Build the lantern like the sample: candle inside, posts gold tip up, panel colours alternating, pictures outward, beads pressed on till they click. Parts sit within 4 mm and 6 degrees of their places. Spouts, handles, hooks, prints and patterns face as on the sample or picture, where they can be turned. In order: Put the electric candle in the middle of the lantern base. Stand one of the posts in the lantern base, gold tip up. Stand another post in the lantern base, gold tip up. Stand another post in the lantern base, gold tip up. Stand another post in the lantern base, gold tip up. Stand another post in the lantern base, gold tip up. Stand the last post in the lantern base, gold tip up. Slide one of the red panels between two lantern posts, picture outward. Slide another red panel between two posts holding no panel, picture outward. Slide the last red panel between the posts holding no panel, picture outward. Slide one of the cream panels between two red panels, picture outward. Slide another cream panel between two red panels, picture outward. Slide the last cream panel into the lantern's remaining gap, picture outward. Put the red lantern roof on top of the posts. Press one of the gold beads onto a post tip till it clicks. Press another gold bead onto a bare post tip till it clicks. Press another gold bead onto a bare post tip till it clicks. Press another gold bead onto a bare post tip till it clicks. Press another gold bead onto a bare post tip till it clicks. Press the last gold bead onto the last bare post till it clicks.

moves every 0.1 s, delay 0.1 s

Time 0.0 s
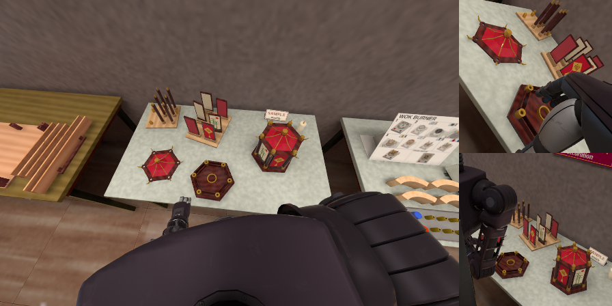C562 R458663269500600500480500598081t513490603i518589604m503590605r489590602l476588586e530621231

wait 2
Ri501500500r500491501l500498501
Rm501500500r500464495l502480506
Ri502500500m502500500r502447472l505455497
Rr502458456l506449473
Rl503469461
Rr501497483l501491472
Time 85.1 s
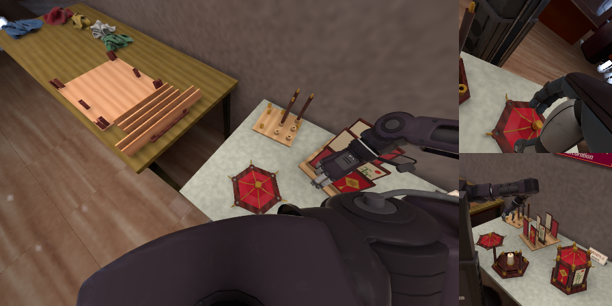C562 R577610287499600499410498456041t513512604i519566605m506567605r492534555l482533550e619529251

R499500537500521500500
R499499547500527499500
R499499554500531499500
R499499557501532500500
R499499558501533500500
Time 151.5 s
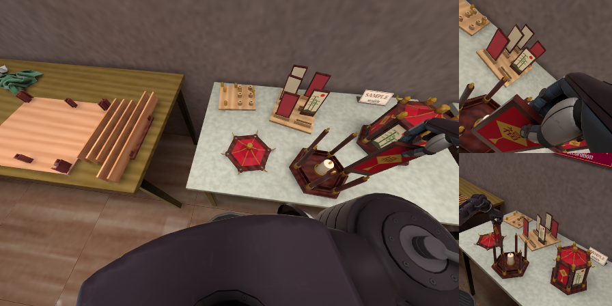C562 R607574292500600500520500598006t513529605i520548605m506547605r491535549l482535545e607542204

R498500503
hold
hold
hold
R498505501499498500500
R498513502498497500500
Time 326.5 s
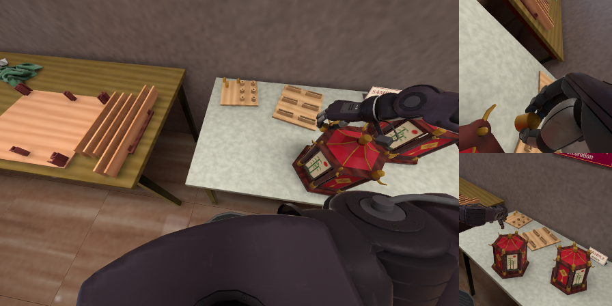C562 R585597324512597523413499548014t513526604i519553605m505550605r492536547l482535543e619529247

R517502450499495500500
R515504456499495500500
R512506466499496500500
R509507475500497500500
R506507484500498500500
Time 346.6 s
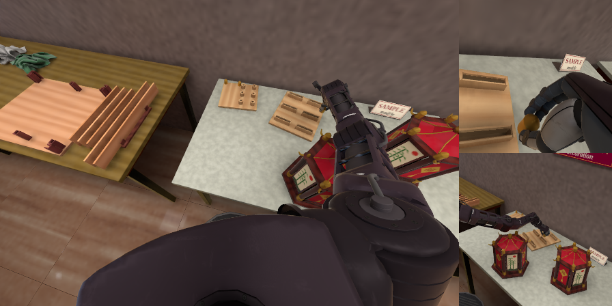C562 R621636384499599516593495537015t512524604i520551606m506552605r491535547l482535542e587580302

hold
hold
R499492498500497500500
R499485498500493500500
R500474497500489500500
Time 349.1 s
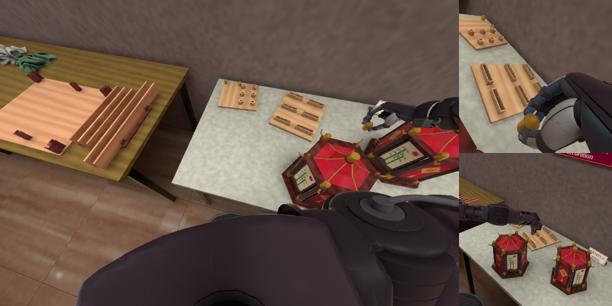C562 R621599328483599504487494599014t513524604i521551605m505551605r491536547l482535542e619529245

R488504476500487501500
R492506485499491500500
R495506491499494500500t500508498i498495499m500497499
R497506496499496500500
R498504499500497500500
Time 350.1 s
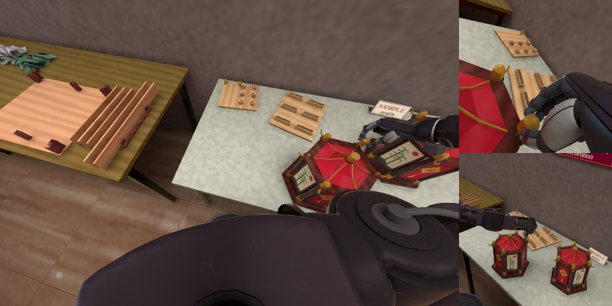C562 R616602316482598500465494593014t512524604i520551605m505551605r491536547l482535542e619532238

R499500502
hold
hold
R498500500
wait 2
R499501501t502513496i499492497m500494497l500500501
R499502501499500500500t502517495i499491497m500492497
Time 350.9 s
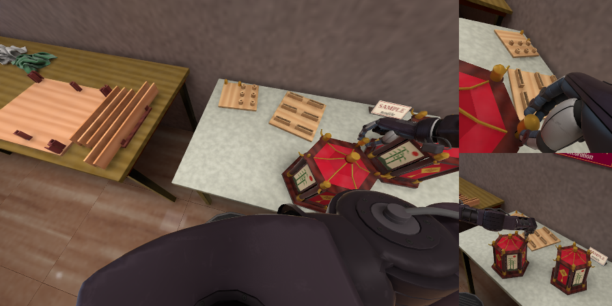C562 R616603317482598500465494594014t512524604i520551605m505551605r491536547l482535542e619532238

R499504501
R499505501t502518495i498490497m499492497
R498506501l501500500
R498506500
R498506500
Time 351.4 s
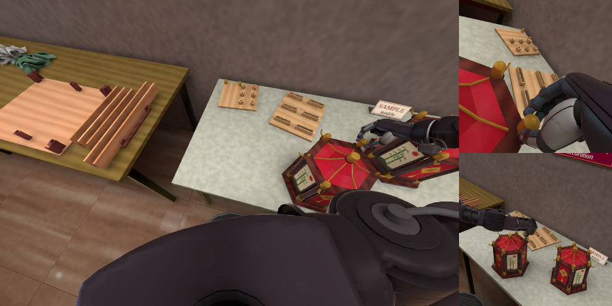C562 R616605317482598499465494594013t512525605i520550606m505551605r491536547l481535543e619533240

R499505500
R499505500
R499505500
R499506500
R498506500e501508499
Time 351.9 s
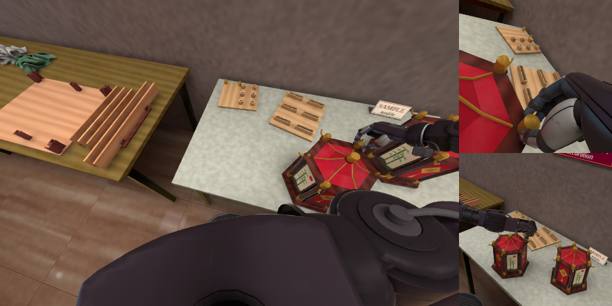C562 R616608317482598499465494594013t512525605i520550606m505551605r491536547l482535543e619534240

R498508500t503520493i498489496m500491496
R499510500t504522492i497488495m500490496
R499511500t504524490i497487494m500489495
R499512500t503524490i498488495
R499510500
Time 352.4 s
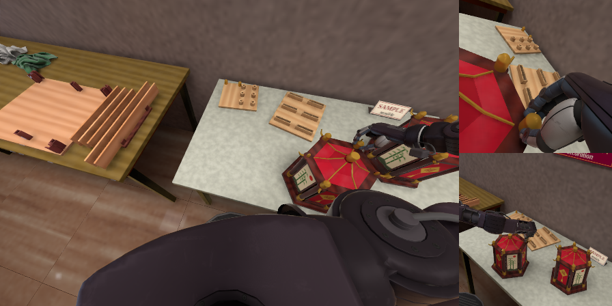C562 R617609317482598500465494594012t513526604i520549605m505550605r491536547l482535543e620537241

R499507500
R499505501
R499504501
hold
hold
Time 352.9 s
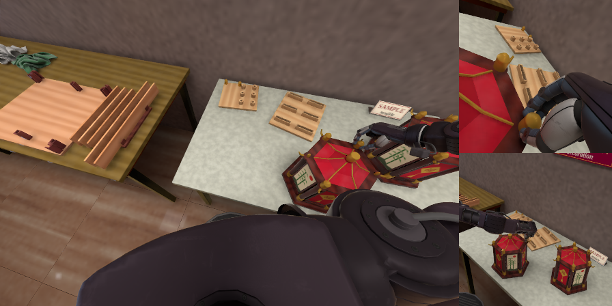C562 R617609317482598500465494594011t513526604i521549605m506551604r491536547l482535543e620537241

R498505500
R498508500
R498510500
R498512500
R499514500
R499516500
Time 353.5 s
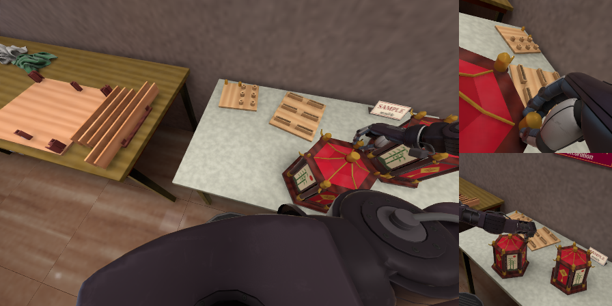C562 R617609318482598500466493594011t513526604i521549605m506551604r491536547l482535543e621537241

R499518500
R499519499
R498520499
hold
hold
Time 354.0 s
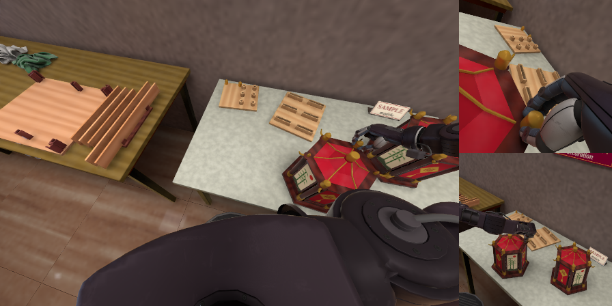C562 R617611318483598501466493594011t514527603i522549605m506551604r491536547l482535543e621538242

R499518500
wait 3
R499509499
R499501499
R499500500
R499501499
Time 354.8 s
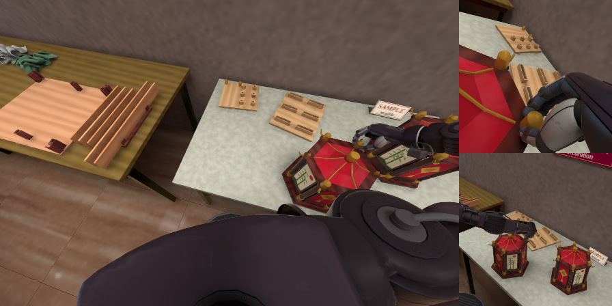C562 R617610317483598500465494594011t514526603i522549605m506551604r491536547l482535543e620537241

R498501499
hold
hold
R499501500t501512496i498495498m499494498
R499499500t500501500i500501500m500500501
R499498500t500498500i500502500m500502500
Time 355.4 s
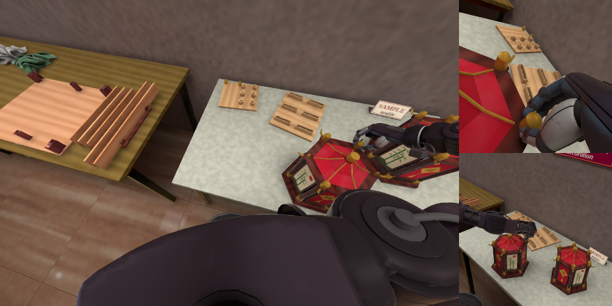C562 R616609317482598500465494594012t514526604i521549605m506551605r491536547l482535543e620537240

R499497500t500496500i501504500m501504500
R498493500t500491500i501512500m500511500r500500501l500500501
R498487500t499488500i499516500m500513500r500497503l500499503
R499482500t499492500i498511500m500509500r500498505
R499479500m500504500r500499503l501498504
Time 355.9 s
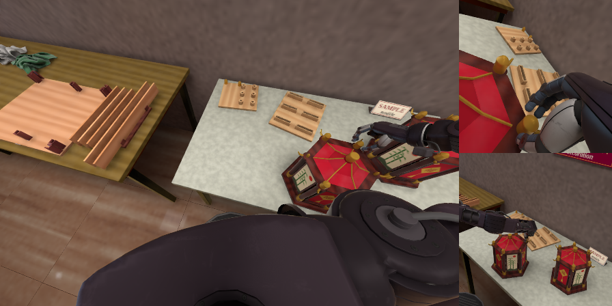C562 R616606317482598499465494594032t513516604i522561605m506562605r491535548l482535544e619535239

R499481501r500500502l500500503
R499486501r500500502
R498491501l500500501
R498495501r500500502
Rr500500502l500500501
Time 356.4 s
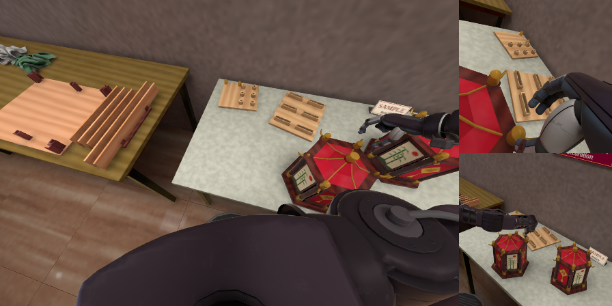C562 R616598317483598499465494594041t513512604i520566605m506566605r491534553l481534548e619532237

R499499500
Rr500500501l501500501
Rr500500501
hold
Rl500499500 B501499503
B504497513
B508493526
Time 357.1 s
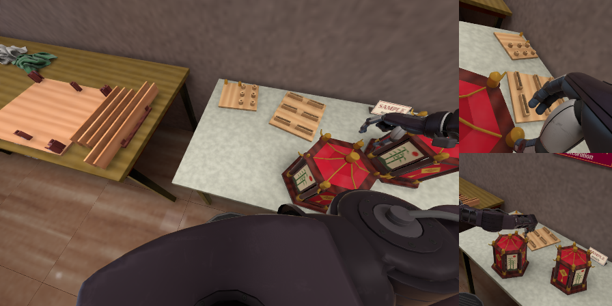C562 R616598317482598499465494594041t513512604i520566605m506566605r492534555l482533550e619532237

B512490540
B516487551
B520485560
B522484568
B523483572
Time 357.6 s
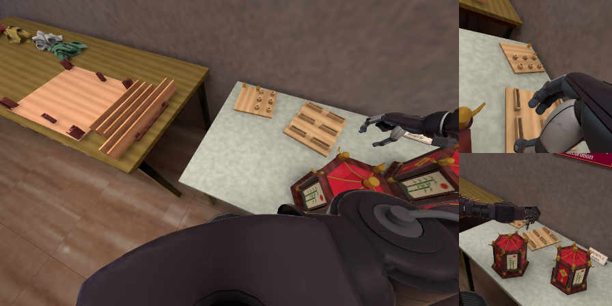C562 R616598317482598499465494594041t513512604i520566605m506566605r492534555l482533550e618532237

B523483574
B524483574
B522483569
B520484562
B517487554
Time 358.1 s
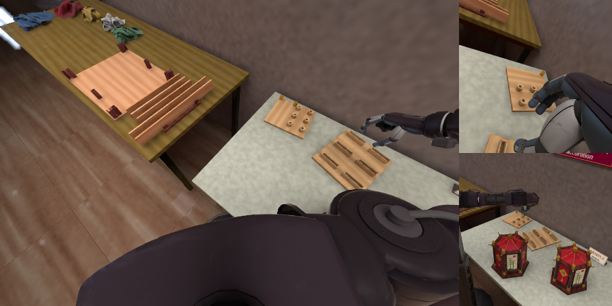C562 R616598317482598499465495594041t513512604i520566605m506566605r492534555l482533550e618532236

B514490543
R498499499500500500500 B509493531
B505496517
hold
hold
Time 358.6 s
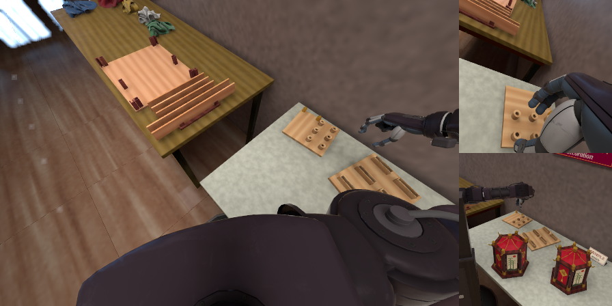C562 R616598317482598499465495594041t513512604i520566605m506566605r492534555l482533550e618532236

hold
hold
hold
R500501507500503500500
R501501514500507500500
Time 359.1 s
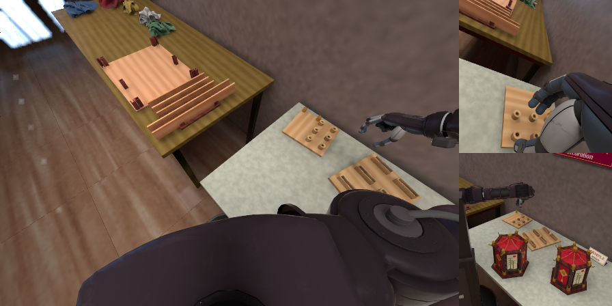C562 R616598317482598499465495594041t513512604i520566605m506566605r492534555l482533550e619532237

R502503524500513499500
R503504532501517499500
R502505536501518499500
R503505537501519499500
R504505537501520499500
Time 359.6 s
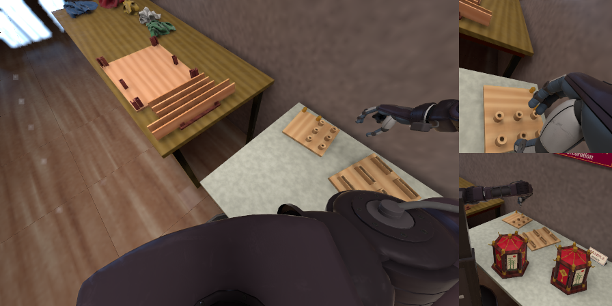C562 R618600329483598503487494599041t513512604i520566605m506566605r492534555l482533550e619531245

R504504538501520499500
R503504538500520498500
R502505538500520498500
R502506537501519499500
R503505537501519499500
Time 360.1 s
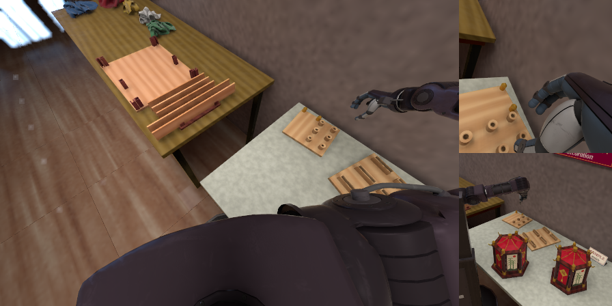C562 R621602349487599508521494598041t513512604i520566605m506566605r492534555l482533550e618532262

R505504537501520498500
R506504537501521498500
R506504537501521498500
R504505538501521498500
R503505538500520498500
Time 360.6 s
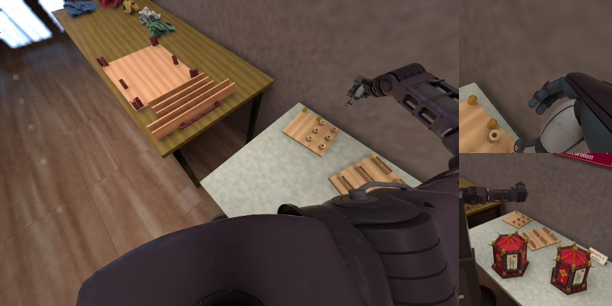C562 R624605368492599513553493585041t513512604i520566605m506566605r492534555l482533550e615557274

R502505537500519498500
R502506531500517498500
R501508525500515498500
R500509516500511499500
R499509508500507499500
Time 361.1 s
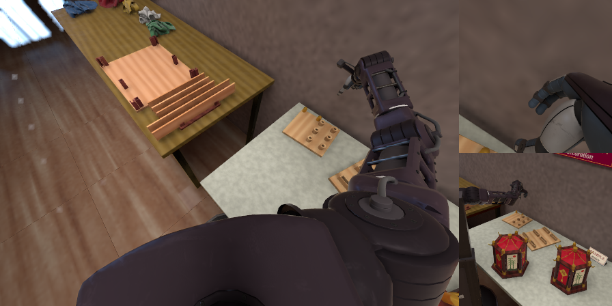C562 R626609384498599515576492564041t513512604i520566605m506566605r492534555l482533550e599570295

R500506502500504499500
R500503500500503499500
hold
R499499499
hold
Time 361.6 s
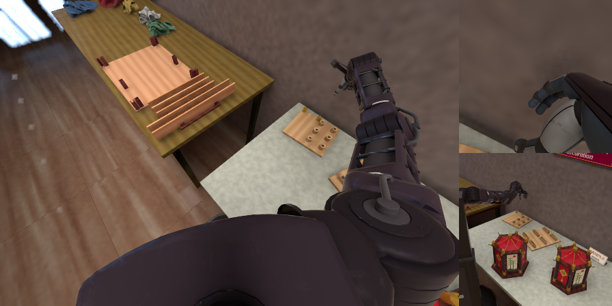C562 R626612387500599515581492558041t513512604i520566605m506566605r492534555l482533550e594571299

hold
hold
hold
R499498497
hold
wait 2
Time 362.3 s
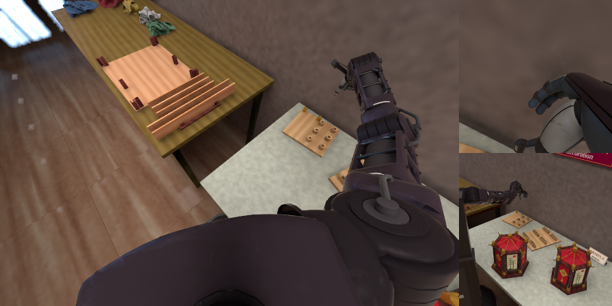C562 R626612387500599515581491558041t513512604i520566605m506566605r492534555l482533550e595571299

hold
R499503498e500504500
R499509498e500510500
R499516499e500517501
R499522499e499522501
R500527499e498524501
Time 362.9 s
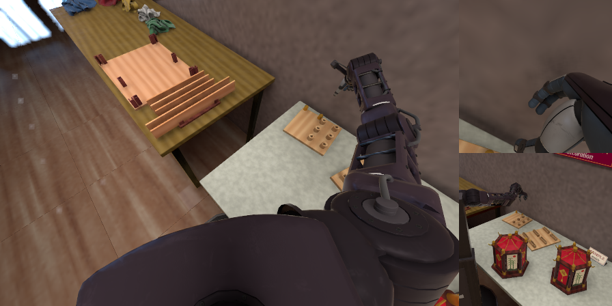C562 R626612386500599515581492558041t513512604i520566605m506566605r492534555l482533550e595570299

R499525499e498522501
R499519499e499520501
R499518499e500519501
R499519499e500520501
R499520499e500521500
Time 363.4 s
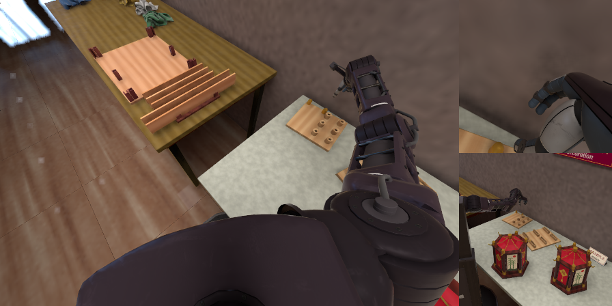C562 R626614386500599515581492558041t513512604i520566605m506566605r492534555l482533550e594571299

R499520499e500521500
R499520499e500521500
R499519499e500522500
R499521499e500523500
R499520499e500522500
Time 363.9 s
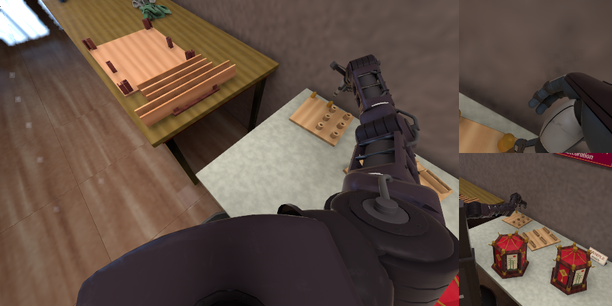C562 R626613386500599515581492558041t513512604i520566605m506566605r492534555l482533550e594570299

R499515499e501519500
Re501511500
R499501499
hold
hold
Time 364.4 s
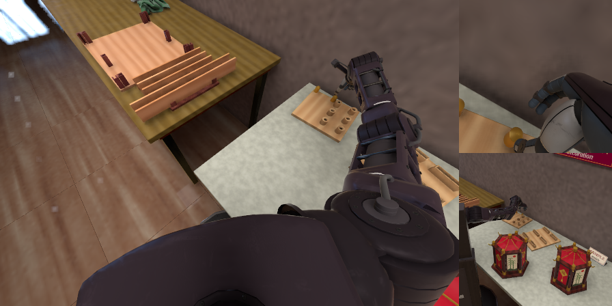C562 R626612386500599515581491558041t513512604i520566605m506566605r492534555l482533550e595571299

hold
hold
R499505498t500505500i500495500m500495500
R499511498
R499516498i500495500m500495500
R499518499t500504500i500495500m500495500
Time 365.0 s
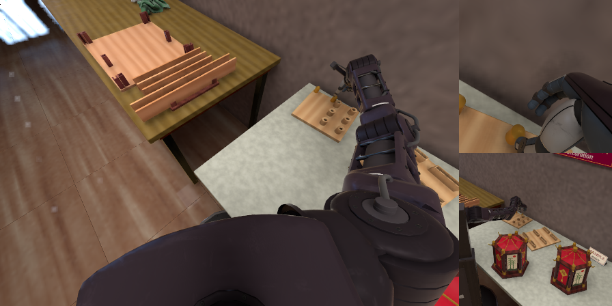C562 R626614386500599515581492558034t513516604i520562605m506562605r492534555l482533550e594572299

R499516499i500496500m500495500
R499512499t500503500i500495500m500495500
R499507499t500503500i500496500m500495500
R499503499t500503500i500496500m500495500
R499501499t500503500i500495500m500495500
